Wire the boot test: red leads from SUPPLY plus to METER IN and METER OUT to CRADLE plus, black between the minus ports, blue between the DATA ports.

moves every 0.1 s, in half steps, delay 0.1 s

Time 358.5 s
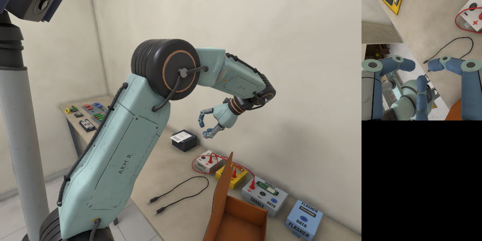C526 R524584401441576528560564453025t500480633i518510633m482511633e495514334

R443548491502464494500
R447554488501464492500
R453556488503466492500
R457558487503466492500
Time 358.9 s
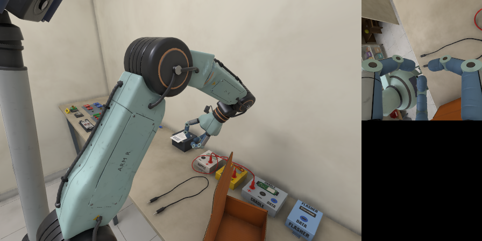C526 R512595398440579513574561473025t500480633i518510633m482511633e491513337

R461560487503466492500
R461564487503464492500
R463562487503464492500
R463560487503464492500
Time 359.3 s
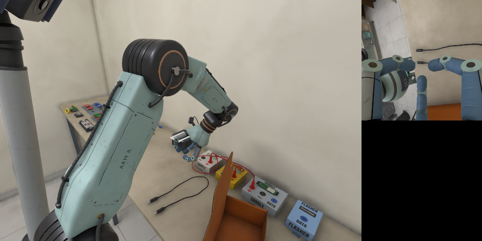C526 R503609395443582499582557495025t500480633i518510633m482511633e490514340

R463558487505466490500
R463558487505466490500
R465556487503466492500
R465558487503466492500
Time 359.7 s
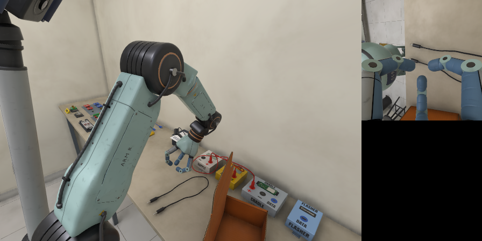C526 R495622392450586488584551519025t500480633i518510633m482511633e487515344

R467554489505466490500
R469550489505466490500
R473544490505468492500
R477538492505472494500
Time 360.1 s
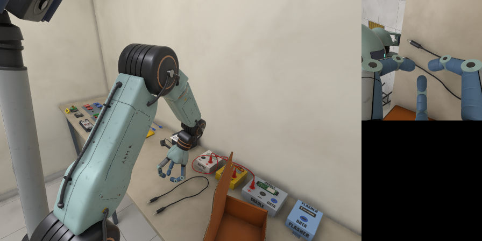C526 R489634389461590479579545542025t500480633i518510633m482511633e485517349

R483526493504480496500
R490516495502488496500
R494508497500494498500
hold
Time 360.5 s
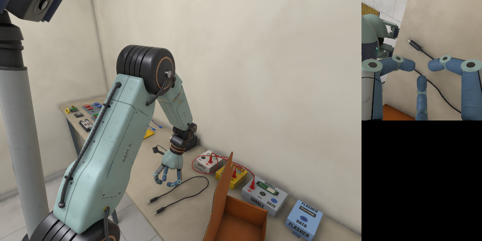C526 R486639388467591476574541554025t500480633i518510633m482511633e483518351

hold
hold
R490512495502502500500
R479528488
R471536484500504498500
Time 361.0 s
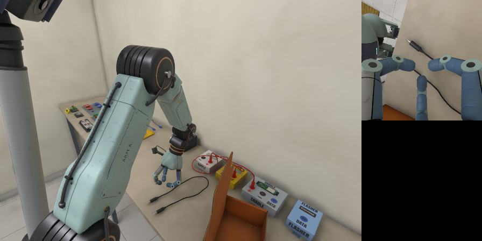C526 R485640387467591476574541554025t500480633i518510633m482511633e483518352

R469538485
R475536486500502500500
R481536490
R490530495502502500500
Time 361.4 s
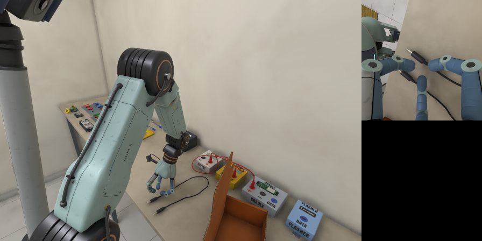C526 R479648384467591476575541552025t500480633i518510633m482511633e482520355

R498524498
hold
R500504500
hold
